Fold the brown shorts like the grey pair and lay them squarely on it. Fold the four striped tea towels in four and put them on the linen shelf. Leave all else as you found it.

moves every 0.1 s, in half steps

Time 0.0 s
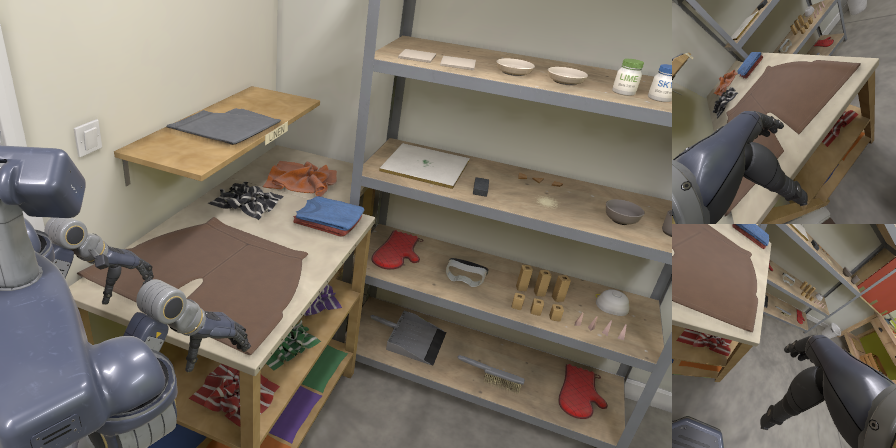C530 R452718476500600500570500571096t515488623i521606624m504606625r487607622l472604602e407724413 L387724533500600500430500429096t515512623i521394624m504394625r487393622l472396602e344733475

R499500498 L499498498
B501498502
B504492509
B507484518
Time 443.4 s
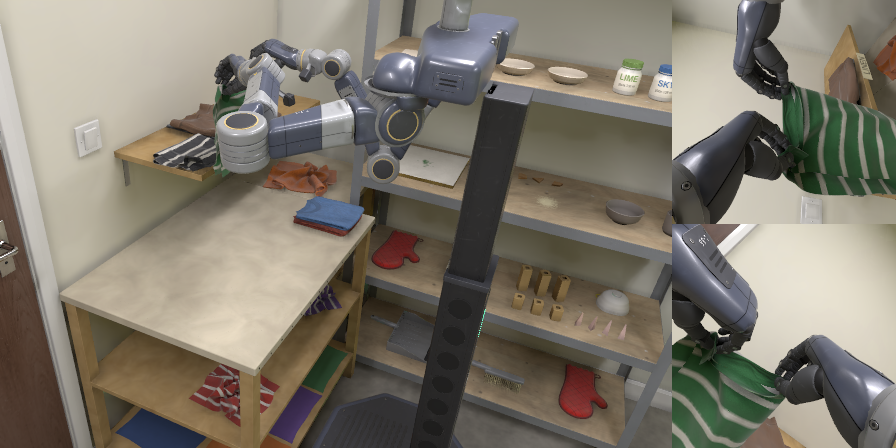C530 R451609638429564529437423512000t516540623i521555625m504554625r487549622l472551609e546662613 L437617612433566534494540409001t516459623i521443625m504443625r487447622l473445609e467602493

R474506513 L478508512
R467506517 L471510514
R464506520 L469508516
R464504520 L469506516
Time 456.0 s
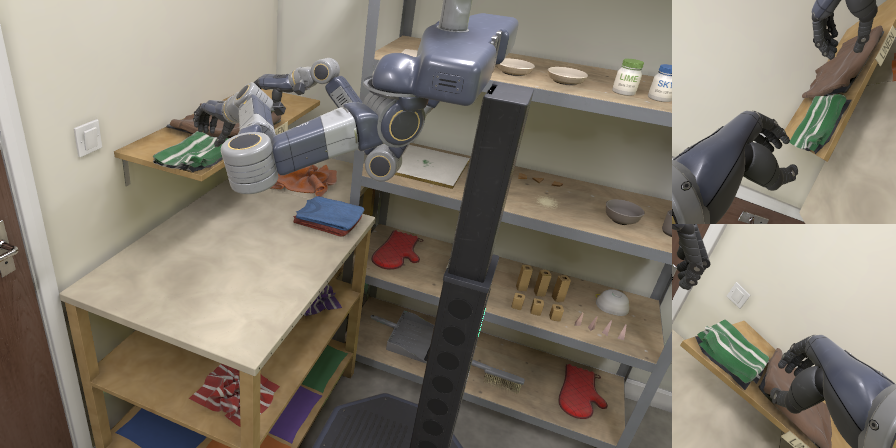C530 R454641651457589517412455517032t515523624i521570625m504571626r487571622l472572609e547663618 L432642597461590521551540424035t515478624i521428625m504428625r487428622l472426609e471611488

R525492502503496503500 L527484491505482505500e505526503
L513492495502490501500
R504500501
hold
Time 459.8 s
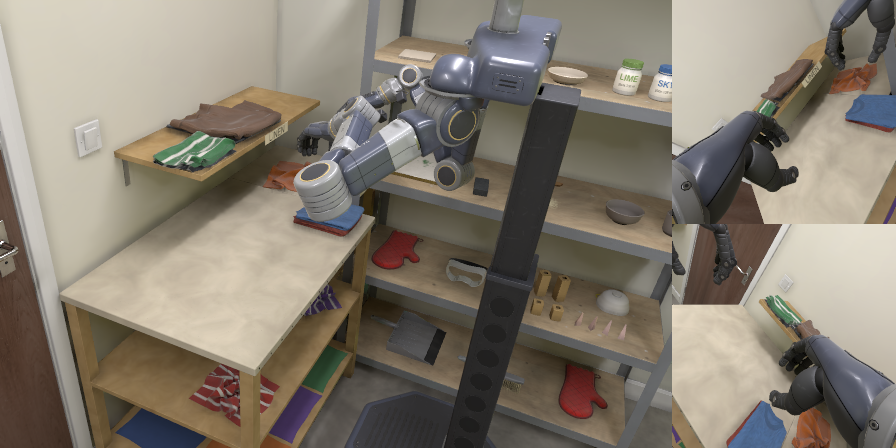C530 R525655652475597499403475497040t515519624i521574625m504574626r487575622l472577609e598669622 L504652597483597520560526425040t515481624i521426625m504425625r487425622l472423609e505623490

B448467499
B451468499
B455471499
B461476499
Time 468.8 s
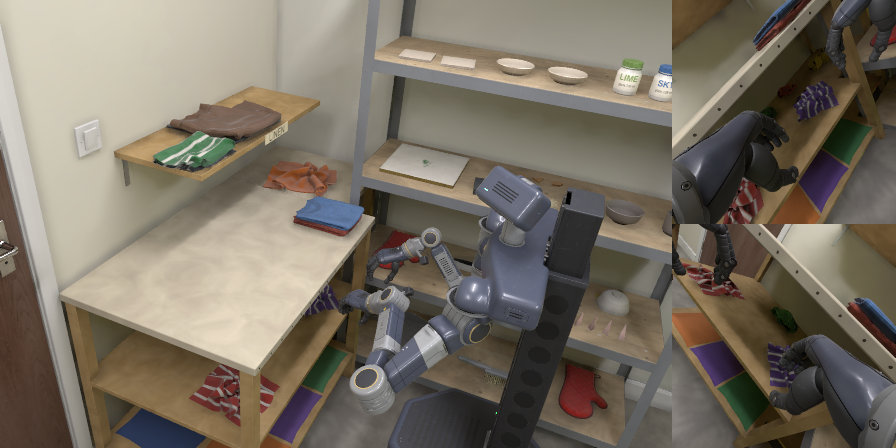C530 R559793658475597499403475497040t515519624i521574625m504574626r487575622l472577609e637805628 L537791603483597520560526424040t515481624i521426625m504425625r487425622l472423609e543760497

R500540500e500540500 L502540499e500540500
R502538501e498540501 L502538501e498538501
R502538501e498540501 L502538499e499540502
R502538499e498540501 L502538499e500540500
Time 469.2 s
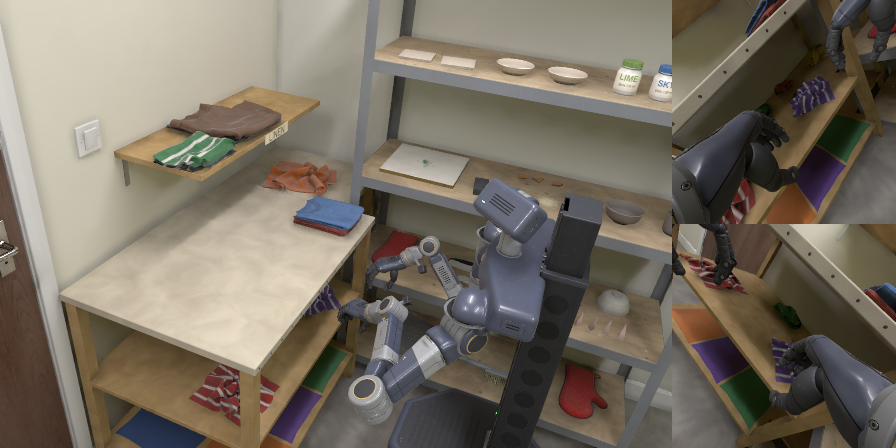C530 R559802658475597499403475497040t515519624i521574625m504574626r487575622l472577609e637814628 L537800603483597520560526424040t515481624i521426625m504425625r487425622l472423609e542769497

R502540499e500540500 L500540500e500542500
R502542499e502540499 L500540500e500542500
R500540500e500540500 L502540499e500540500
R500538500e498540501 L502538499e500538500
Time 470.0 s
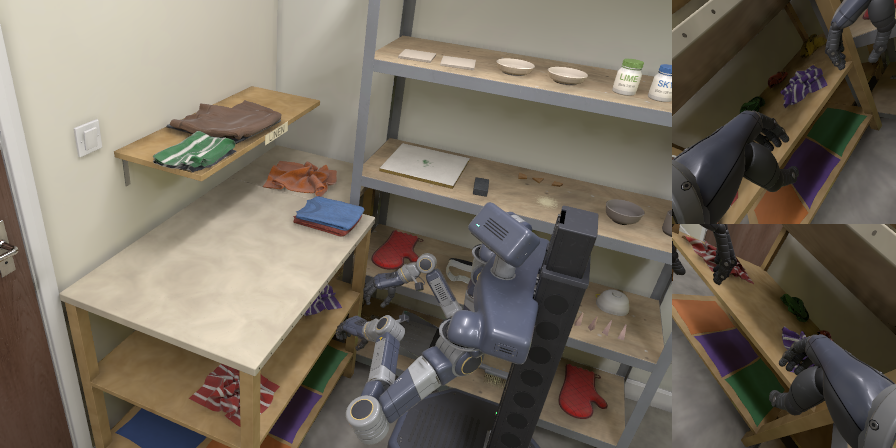C530 R559819658475597499403475497040t515519624i521574625m504574626r487575622l472577609e636832628 L537817603483597520560526424040t515481624i521426625m504425625r487425622l472423609e542787497

R500514500e492520502 L500514500e497518503
Re498508501 L502506499e500508500
hold
hold
hold
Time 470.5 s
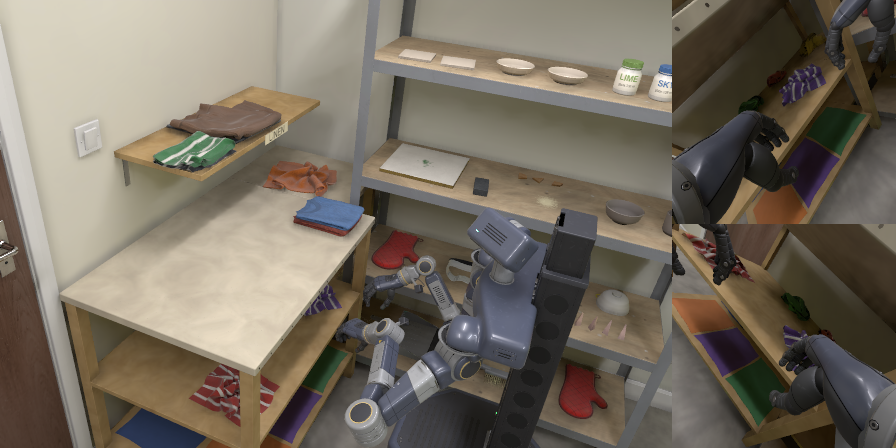C530 R559821658475597499403475497040t515519624i521574625m504574626r487575622l472577609e635835628 L537819603483597520560526424040t515481624i521426625m504425625r487425622l472423609e542789497

B508499500
B522499500
R499504502 B538498500
B547497500
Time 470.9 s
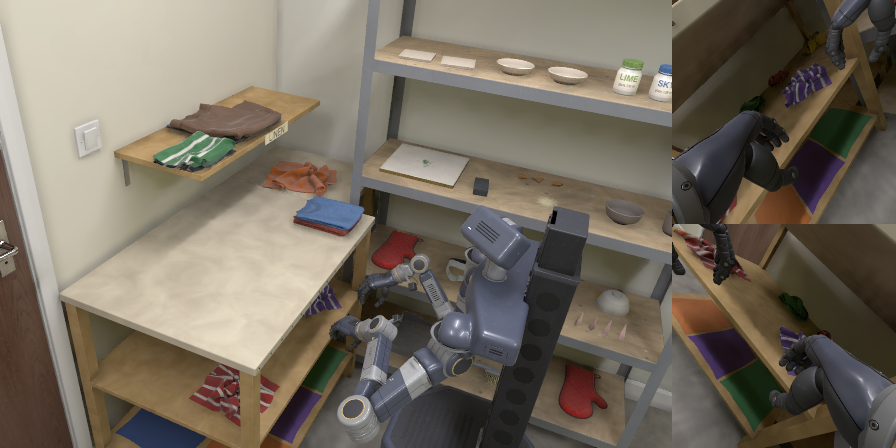C530 R551821662474597499403474497040t515519624i521574625m504574626r487575622l472577609e627835632 L529818606483596520560526425040t515481624i521426625m504425625r487425622l472423609e534789501

B550497500
L502500501 B545498499
B533498499
B517499500
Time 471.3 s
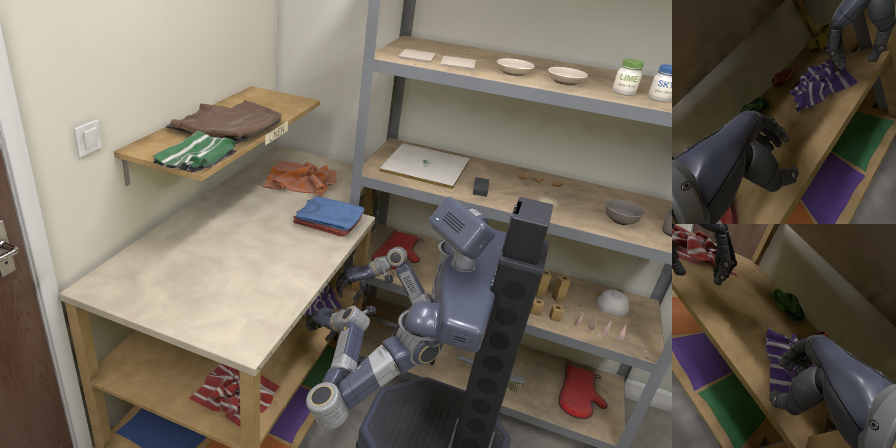C530 R533822671475597499403475497040t515519624i521574625m504574626r487575622l472577609e610835641 L511819616484597520560525424040t515481624i521426625m504425625r487425622l472423609e516789510

hold
hold
hold
hold
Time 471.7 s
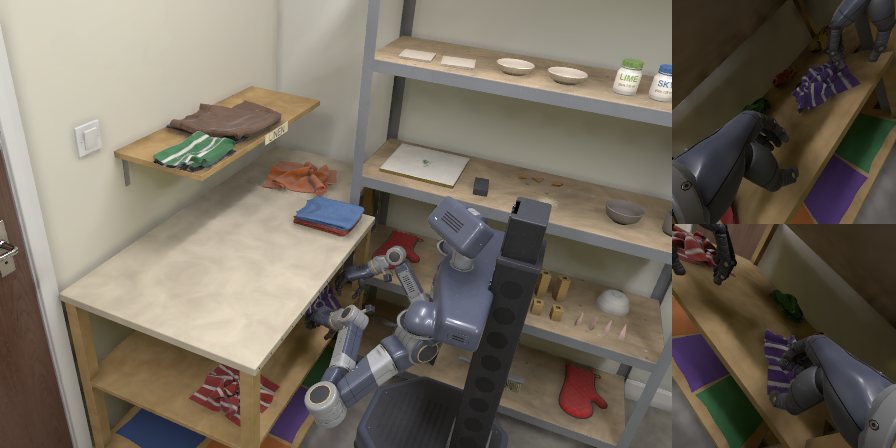C530 R533821671475597499403475497040t515519624i521574625m504574626r487575622l472577609e609835641 L511819616483597520560526424040t515481624i521426625m504425625r487425622l472423609e516789510

hold
hold
hold
R493506504501500496500t500501500m500499500r500499500l500499500 L497504505500504500500
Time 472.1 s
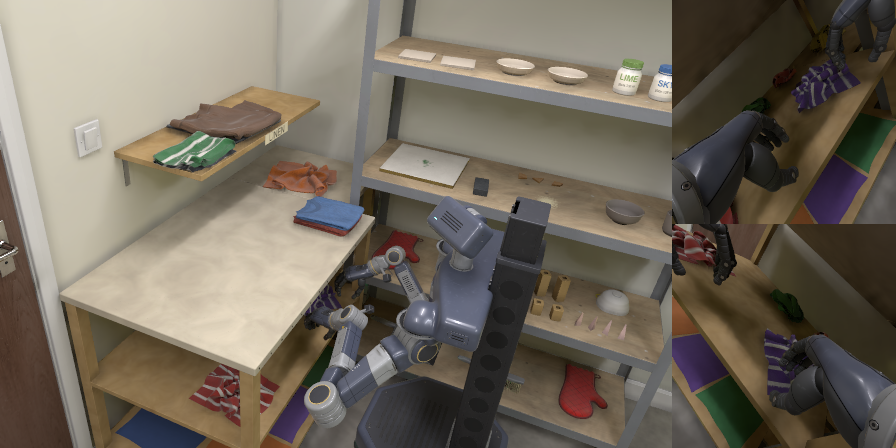C530 R533821671475597499403475497040t515519624i521574625m504574626r487575622l472577609e609835641 L511819616483597520560526424040t515481624i521426625m504425625r487425622l472423609e515789510

R484512508500502492500 L490508511498510499500
R474520511499502488500 L486514516498516499500
R469526514500504485500 L483516521497520497500
R469528514502504485500 L479520524497522497500
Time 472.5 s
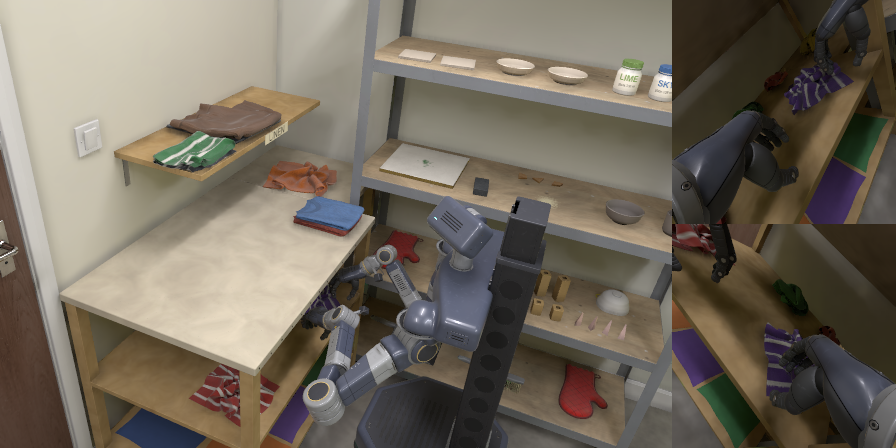C530 R528826674484599499401484499039t515520624i521574625m504574626r487574622l472576609e603834643 L508822619487597519552523418040t515481624i521426625m504425625r487425622l472423609e514786510

R473526513500502485500 L478520526498524499500
R474526513500502485500 L480522526496526499500
R479526514501504487500 L480522526496526499500
R486520510499502490500 L483518521498520499500e482466517
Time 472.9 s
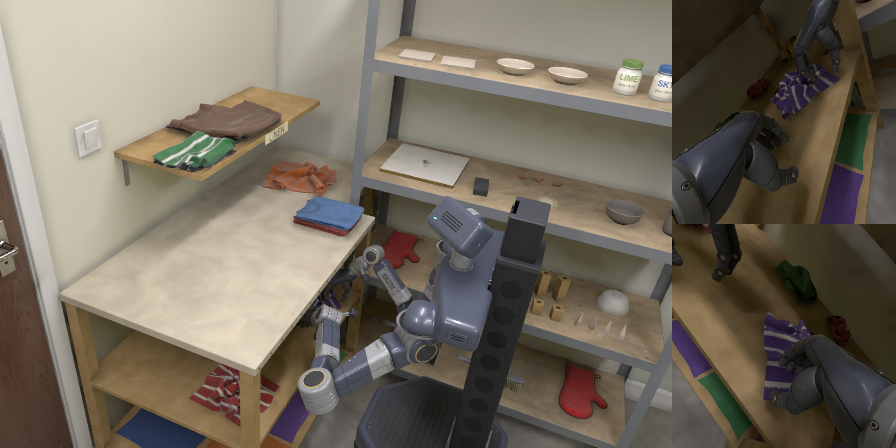C530 R522832677495600500400495501039t515520624i521574625m504574626r487574622l472576609e596832645 L503827625492598518535520408041t515481624i521426625m504425625r487425622l472423609e510779513

R491514504500502494500 L489512513499514498500
R497506503 L494504508
L499500502500502500500
hold
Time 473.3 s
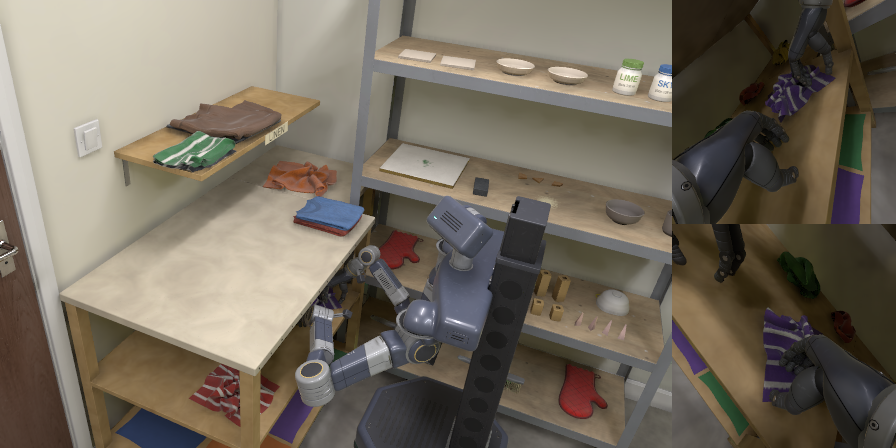C530 R521834678498600500400498502039t515520624i521574625m504574626r487574622l472576609e595832645 L501829627495598518529519406041t515481624i521426625m504425625r487425622l472423609e508776515

hold
R500508500
R500518500
R500520500
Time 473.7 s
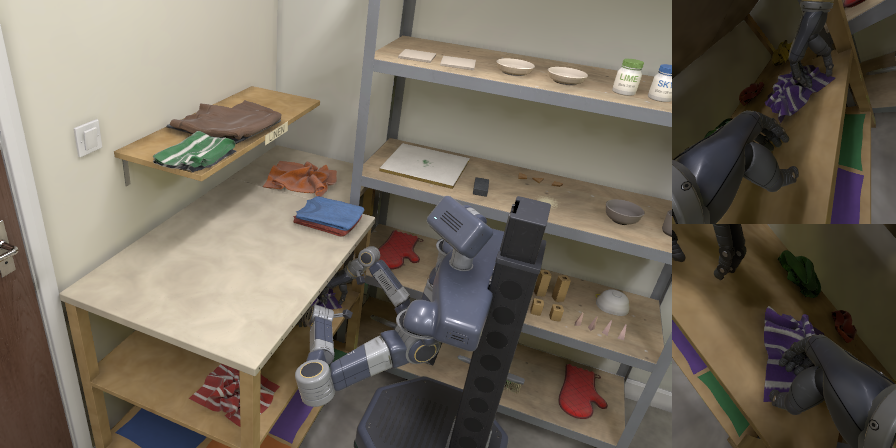C530 R521836678498600500400498502039t515520624i521574625m504574626r487574622l472576609e597832645 L501829627495598518529519406041t515481624i521426625m504425625r487425622l472423609e508776515

R502518499
R501510498
R501504498
Rt501499500
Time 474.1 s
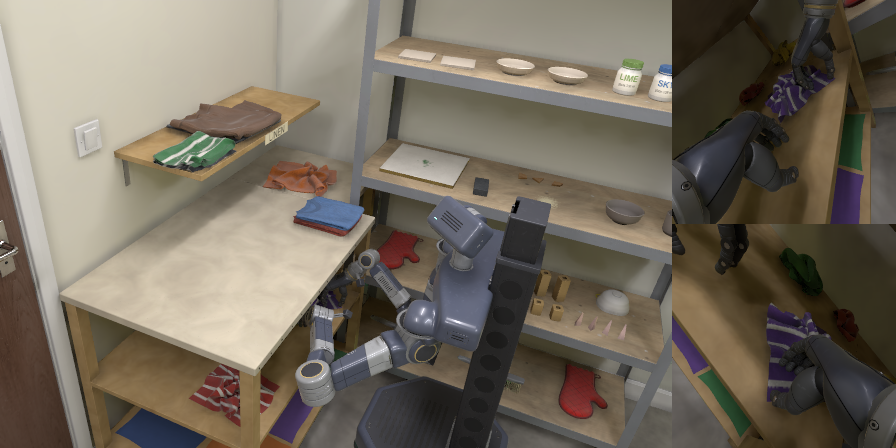C530 R521838678498600500400498502039t514520624i521574625m504574626r487574622l472576609e598832644 L502829627494598518529519406041t515481624i521426625m504425625r487425622l472423609e508776515

hold
Rt501504500i500496500m500495500r500496500l500495500
Rt501510500i500489500r500490500
R500504500m500494499r500495500l500495500
Rt501500500i500495500m500494500r500495500l500495500
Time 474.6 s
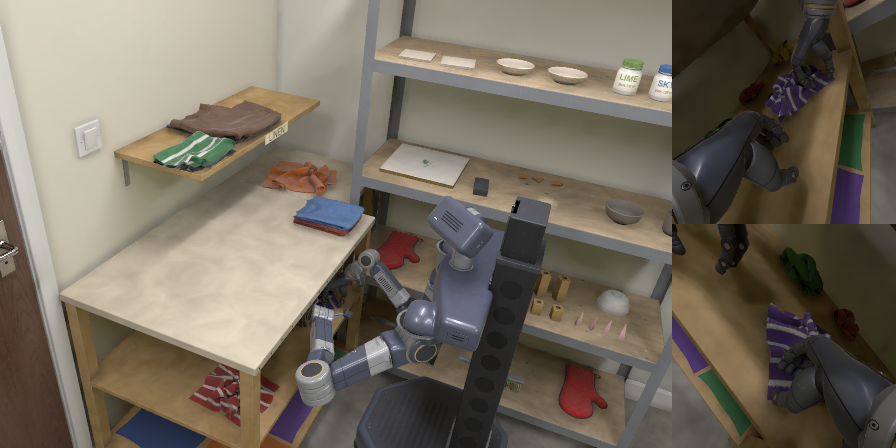C530 R521838678498600500400498502029t514523625i521566625m504569625r487567622l472571609e598832644 L502829627494598518529519406041t515481624i521426625m504425625r487425622l472423609e508776515

Rt501502500m500499500r500495500l500493500
Rt501507498i500498499m500499499r500494500l500492500
Rt501513498i500494499m500498499r500495500
Rt502517496i500493498m500497499
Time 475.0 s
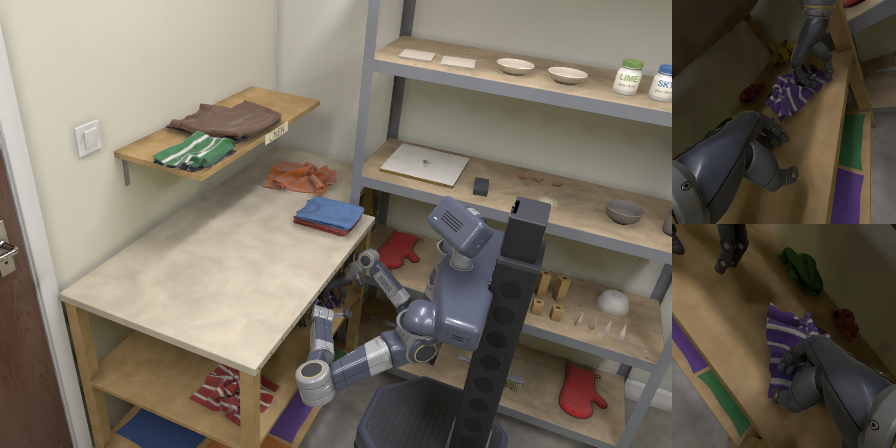C530 R521838678498600500400498502022t515527624i521563625m504566625r487562622l472563609e598832644 L501829627494598518529519406041t515481624i521426625m504425625r487425622l472423609e508776515

hold
Rt501509498i500496499m500497500r500498500l500498500
R500500500
R500500500i500497500r500498500
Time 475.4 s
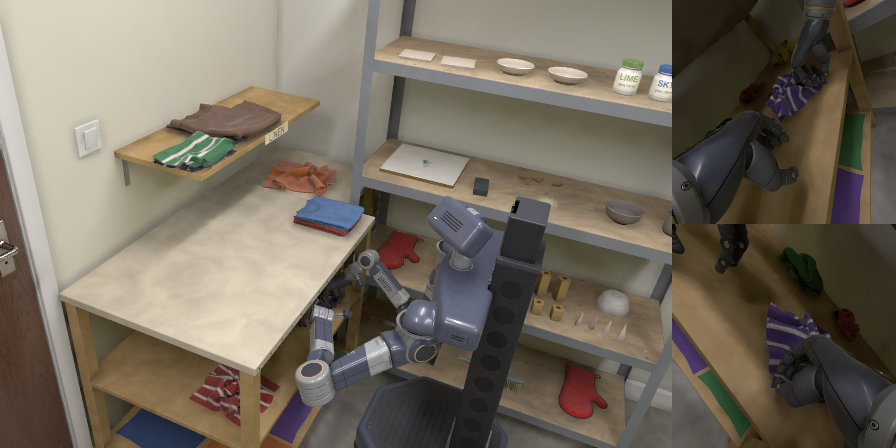C530 R520838678498600500400498502005t516540621i521558624m504562624r487560622l472561609e598833644 L501829627495598518529519406041t515481624i521426625m504425625r487425622l472423609e508776515

R500500500t500502500i500497500m500498500r500497500l501498500
R500500500t500499501i500498500l501498500
Rt499498501i500499500r500497500l500497500
Rt499497501
Rt499496502i500501501r500498500l500498500
Rt499495502m500500501
hold
Rt500498500i500500501m500498500r500499500l500499500
Rt500503499i500497499m500497499r500499500
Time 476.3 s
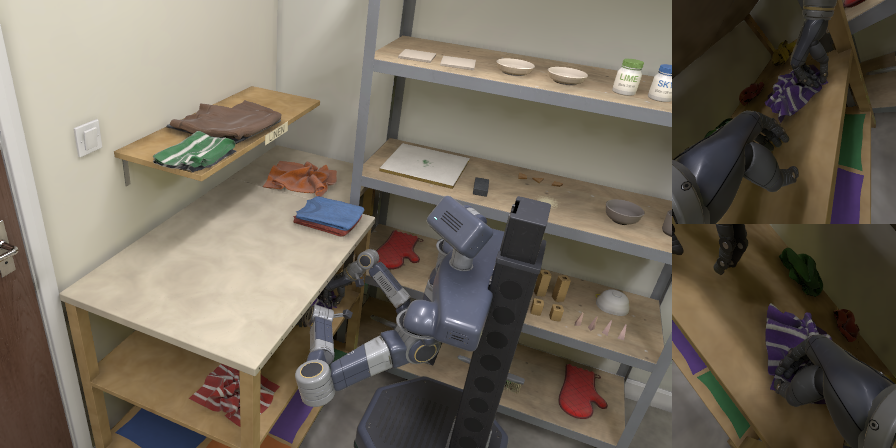C530 R520838678498600500400498502006t516537623i521556625m504560625r487554622l472556609e598832644 L501829627494598518529519406041t515481624i521426625m504425625r487425622l472423609e508776515

R502502499501500502500t500507498i500495499m500496499l500498500
R502502499499500504500r500499500
R502502499500500506500r500499500
Ri499496499m500498500r500498500l500499500
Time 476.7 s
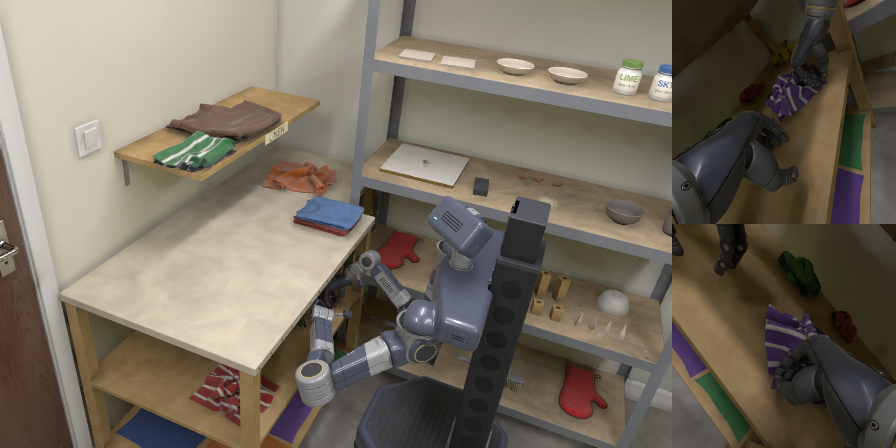C530 R520838678494600500400494502001t515540623i521555625m504557624r487553622l472555609e599833644 L502829627494598518529519406041t515481624i521426625m504425625r487425622l472423609e508776515

Rt501506498
Ri499495498l500499500
Rr500499500
Rl500499500
Rt501506498
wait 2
R508494500
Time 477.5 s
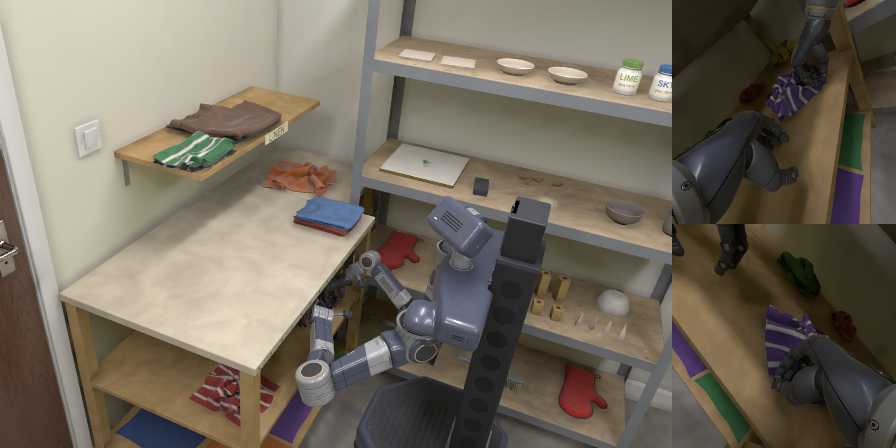C530 R520838677495600500400495502000t515540622i521555625m504556624r487551622l472553609e599833644 L501829627495598518529519406041t515481624i521426625m504425625r487425622l472423609e508776515

R516486500
R527480499501502504500m500499500
R534480497501504504500
R539484498499504502500
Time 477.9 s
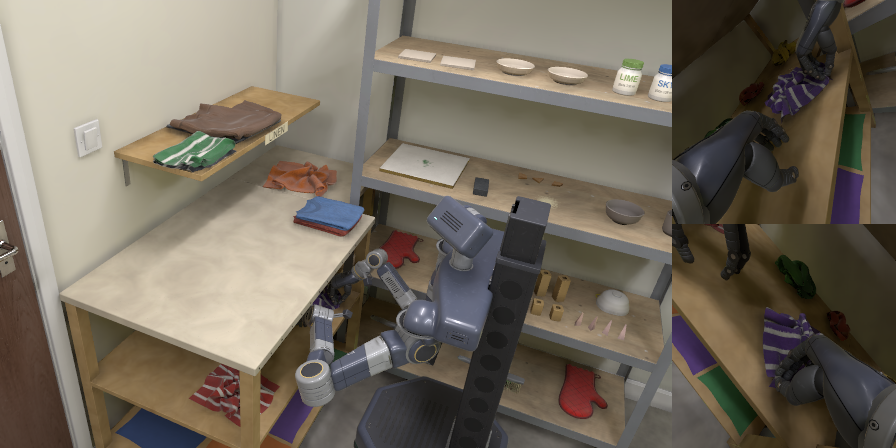C530 R526834677493600501400493504000t515540622i521555625m504555624r487551622l472553609e602834643 L501829627495598518529519406041t515481624i521426625m504425625r487425622l472423609e508776515

R541490498499504502500
R543492497501504502500
R545494497501504502500
R547496498
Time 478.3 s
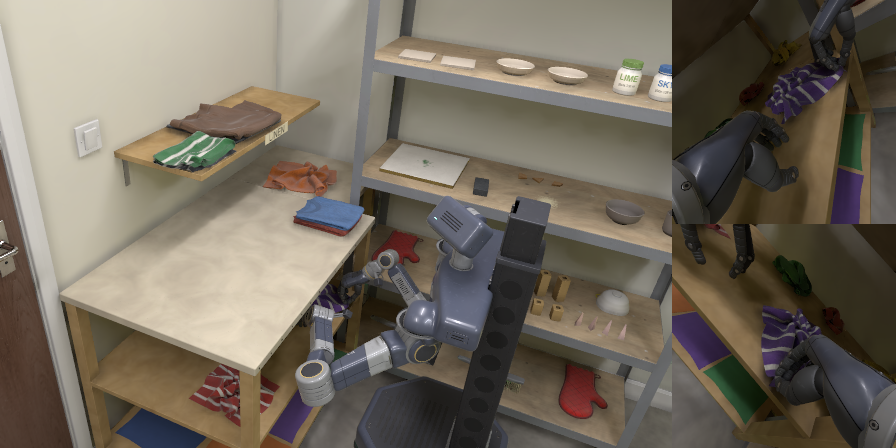C530 R536833676491600501401491507000t515540622i521555625m504555624r487551622l472553609e610835641 L501829627495598518529519406041t515481624i521426625m504425625r487425622l472423609e508776515

R547498498501502502500
R539498500501502502500
R529498499501502502500
R516500498
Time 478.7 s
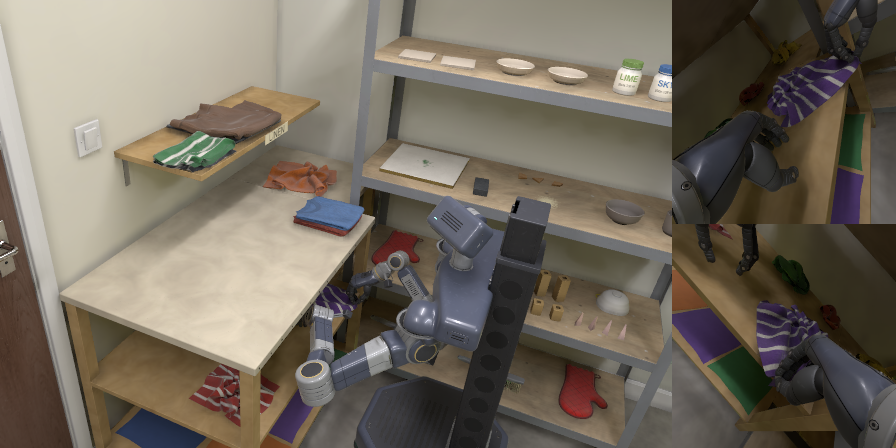C530 R543833676489599501401489508000t515540622i521555625m504555624r487551622l472553609e617835639 L501829627495598518529519406041t515481624i521426625m504425625r487425622l472423609e508776515

R506500500
hold
hold
hold
Le502512501
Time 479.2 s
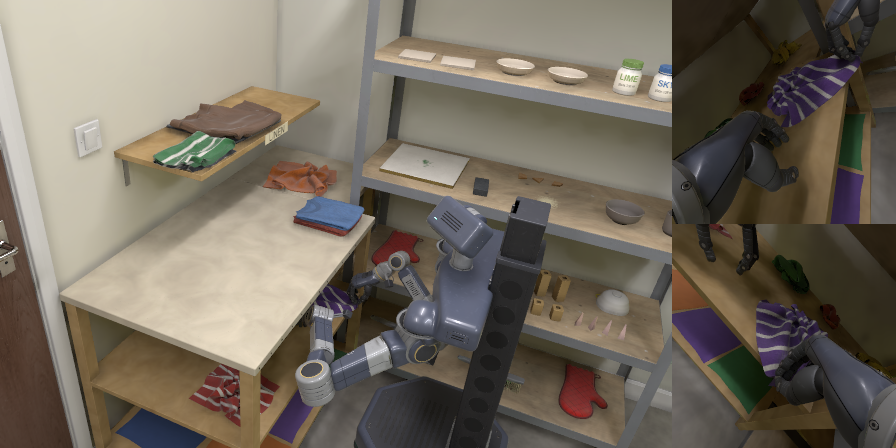C530 R543833676489599501401489508000t515540622i521555625m504555624r487551622l472553609e618835638 L501829627495598518529519406041t515481624i521426625m504425625r487425622l472423609e508776515

Le514544496
Le524572498
Le529578501
Le531574508
